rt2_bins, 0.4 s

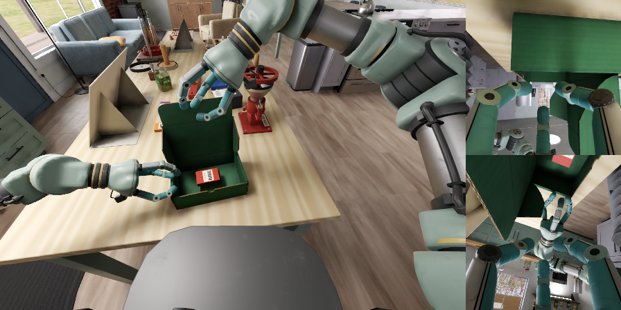R 446 88 1088, -17 66 -73, -99 -8 15, 30, tips 0 -23 147, 20 12 147, -20 12 146. L 387 174 891, 29 -81 -50, 73 53 -43, 36, tips 0 27 147, 22 -13 147, -22 -13 146. Base. Head 0 47. Camera 104 1 1298, 68 0 -73, 0 -100 0

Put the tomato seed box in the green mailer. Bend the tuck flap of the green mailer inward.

0 162 153 124 139 118 139 201 128 128 128 128 128 128 128 128 128 128 128 128 128 128 128 190 128 128 128 128 128 128 128 128 128 128 128 128 128 128
